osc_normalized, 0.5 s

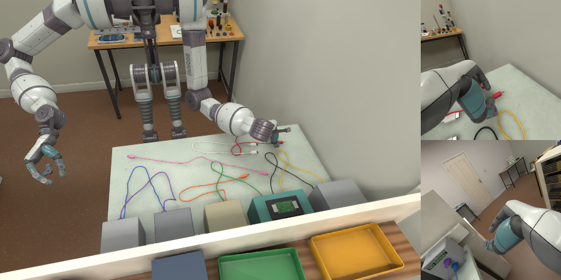R 608 -395 161, 74 51 -44, 57 -82 1, 12, tips 22 35 153, 23 80 155, 8 55 93. L 486 554 28, 12 44 -89, 96 -27 0, 11, tips 24 -36 133, 26 -80 136, 9 -54 92. Base. Camera 1180 28 943, -63 17 -76, 21 98 4

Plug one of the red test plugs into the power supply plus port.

[0.000, 0.000, 0.000, 0.000, 0.000, 0.000, 0.80, 0.000, 0.000, 0.000, 0.000, 0.000, 0.000, 0.000, 0.000, 0.000, 0.009, 0.113, -0.146, 0.000, 0.000, 0.000, 0.82, 0.000, 0.000, 0.000, 0.000, 0.000, 0.000, 0.000, 0.000, 0.000, 0.000, 0.000, 0.000]
